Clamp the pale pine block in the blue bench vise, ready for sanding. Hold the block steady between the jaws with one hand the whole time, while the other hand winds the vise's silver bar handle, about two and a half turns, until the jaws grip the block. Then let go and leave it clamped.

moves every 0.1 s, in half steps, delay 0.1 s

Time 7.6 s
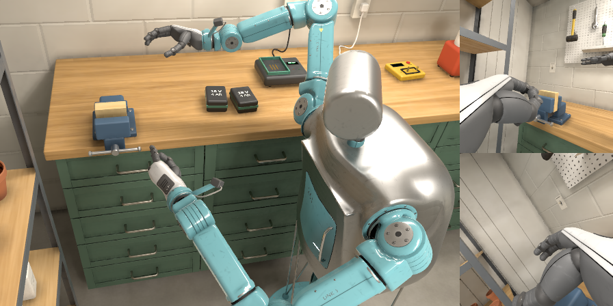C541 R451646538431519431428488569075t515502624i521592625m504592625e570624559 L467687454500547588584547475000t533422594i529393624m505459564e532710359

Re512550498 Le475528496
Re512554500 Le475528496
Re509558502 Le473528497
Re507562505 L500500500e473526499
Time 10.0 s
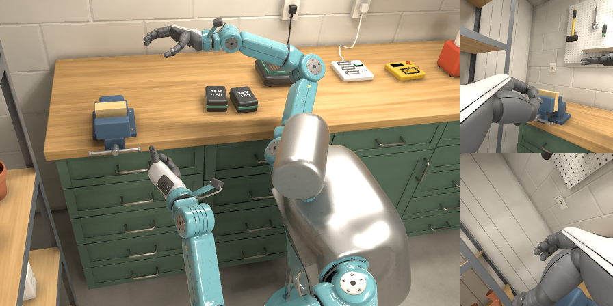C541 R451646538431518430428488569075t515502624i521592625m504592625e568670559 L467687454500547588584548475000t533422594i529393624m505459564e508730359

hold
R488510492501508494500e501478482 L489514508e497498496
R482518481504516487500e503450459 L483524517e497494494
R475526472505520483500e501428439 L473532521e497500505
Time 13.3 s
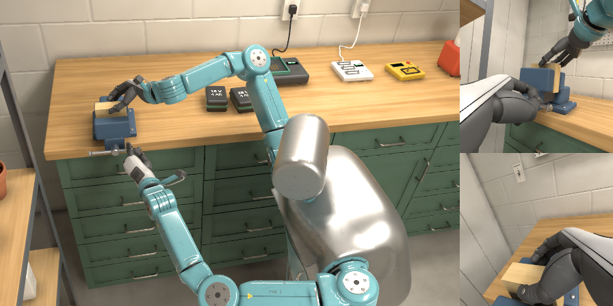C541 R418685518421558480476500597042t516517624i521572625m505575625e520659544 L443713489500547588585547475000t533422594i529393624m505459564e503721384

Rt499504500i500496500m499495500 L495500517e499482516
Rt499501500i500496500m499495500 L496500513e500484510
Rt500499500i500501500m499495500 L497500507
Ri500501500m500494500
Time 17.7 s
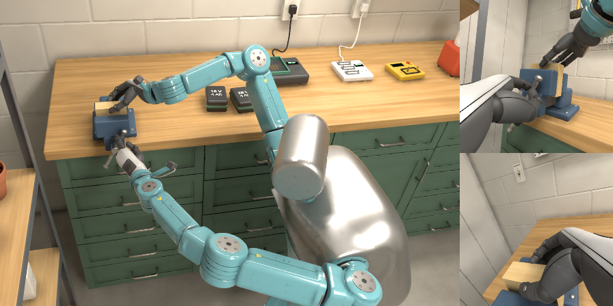C541 R418686518421558480476500597033t515520624i522568625m505568625e520659545 L440714495502547588584547473000t533422594i527380617m505459564e503701389

L518582509i503507503
L486586501498496500500i502509504
L455570490498488498500i500509504
L436544485497484496500i498508504
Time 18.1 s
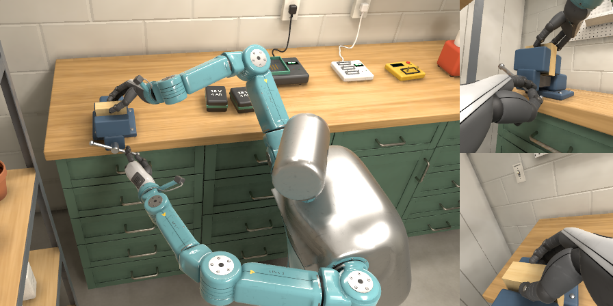C541 R418686518421558480476500597033t515520624i522568625m505568625e520659544 L439729495500547588585547475000t533422594i533387620m505459564e503714390

L428510483495484495500i498505502
L432482484495486495500i498502501
L449458489500484498500i498500500
L466446492502484500500i498497499
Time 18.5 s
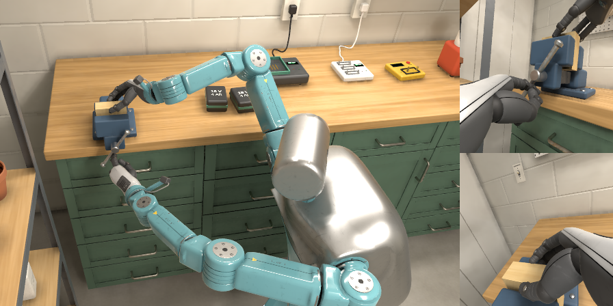C541 R418686518421558480476500597033t515520624i522568625m505568625e520659544 L427727493492549587587545482000t533422594i529399625m505459564e504710398

L483438495502492500500i498494498
L498436498500502502500i499492498
L520440507500510502500i501492497
L536448510502514502500i502491497
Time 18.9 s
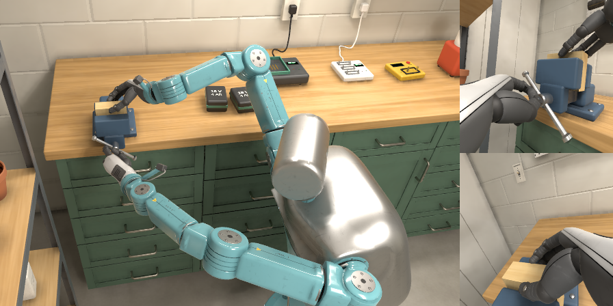C541 R418686518421558480476500597033t515520624i522568625m505568625e521659545 L427715493492548587588545483000t533422594i524395623m505459564e505701399

L549466513503514504500i503492497
L553486513501512504500i504493497
L547508512500510502500i504497499
L539520511500508502500i504500500
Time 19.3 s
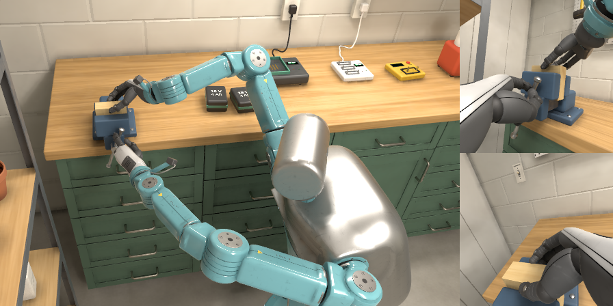C541 R418686518421558480476500597033t515520624i522568625m505568625e520659545 L438711496498547588585547477000t533422594i527382618m505459564e504698392

Rt502514498i499492498m499495499 L530524511500506500500i504504502
L529522513500506500500i504509504
L527520513i504515507
L525518514i503520510
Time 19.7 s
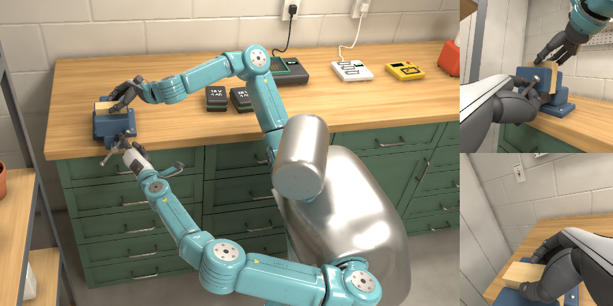C541 R418685518421558480476500597033t515520624i521568625m505568625e521659545 L441714496500546589585547476000t533422594i529371611m505459564e503702389

Li503524512
L519512513i502527513
L519512513i501529514
Li501532514
Rt502510499i499494499m500496500 L512508508i500534515
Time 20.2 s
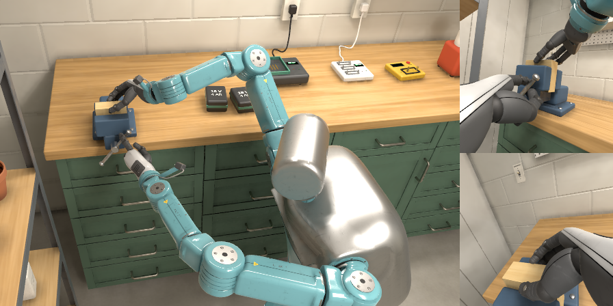C541 R418685518421558480476500597033t515520624i521568625m505568625e521659545 L442714496500546589586546477000t533422594i531371610m505459564e503703388

Rt500503500i500498500m500499500 L486490490i500533515
Rt500499500i500501500m500501500 L466474472i499537514
Rt500499500i500501500m500502500 L478478457i498533510
R500500500t500498500i500502500m500503500 L498492447i497525506
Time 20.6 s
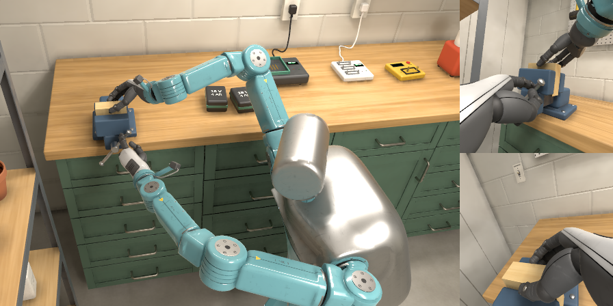C541 R418685518421558480476500597035t515519625i521569625m505569625e520659545 L437710492501547589585546474000t533422594i532392622m505459564e504697388

R508482501t500498500i500503500m500503500e503506508 L512500443i498518503
R517460505t500495500i500507500m499509500e509508515 L511500439i498493499
R530444509t500490500i500512500m499513500e521502516 L515500438i500487498
R541440511t500486500i500516500m499517500 L515502436i500485497
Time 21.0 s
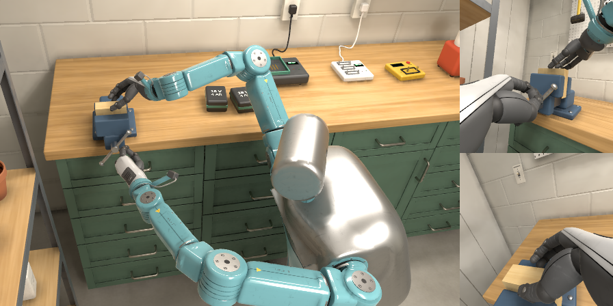C541 R420680519422559480476500597044t515515625i521575625m505575625e523660547 L439710480501547589584547474000t533423594i529408626m505459564e504697373

R547444512t500483500i500518500m500517500 L517502436i500488497
R549448511t500482499i500518500m500518500 L515502436i500490497
R549450511t500484498i500517499m500518500 L515500440
R545454512 L515500446
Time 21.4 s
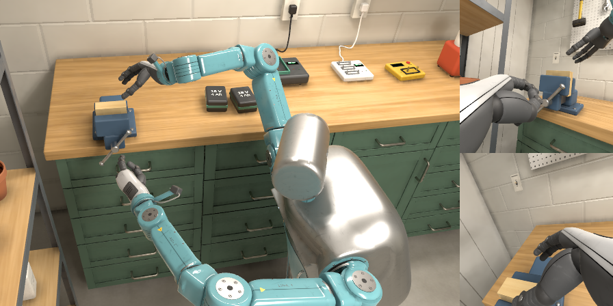C541 R430668521422559480476500597087t515495625i521597626m504597626e530659550 L443710467501546589584547474000t533422594i529392622m505459564e506697359

R534464510i500506499 L510500457
R521476506 L507502472
R509488504 L504502487
hold
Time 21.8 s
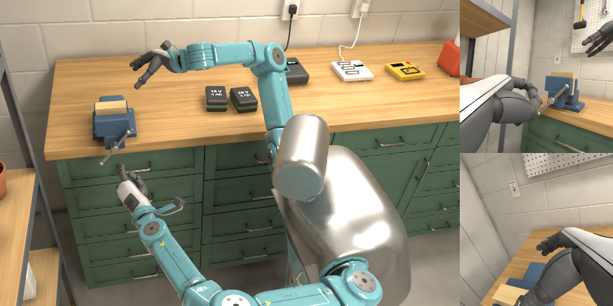C541 R437661523422559480476500597096t515488623i521605624m504606625e534659550 L445710459501546589584547474000t533422594i529390621m505459564e508697353

R500500500
hold
hold
hold
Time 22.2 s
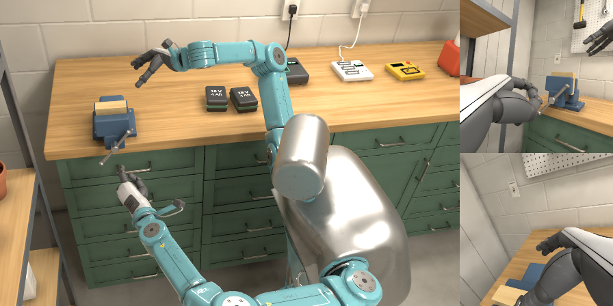C541 R437661523422559480476500597096t515488623i521605625m504606625e534659550 L445710458501547588584547474000t533422594i529390621m505459564e508697353

hold
hold
hold
hold
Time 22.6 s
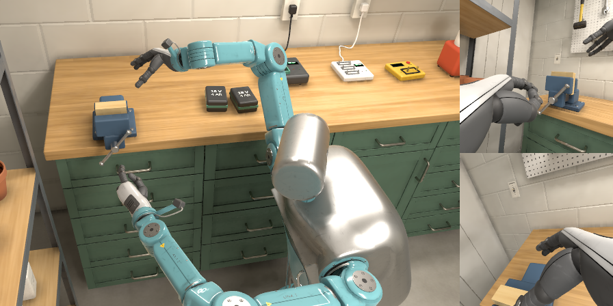C541 R437661523422559480476500597096t515488623i521605625m504606625e534659550 L445710459501547588584547474000t533422594i529390621m505459564e508697353

done
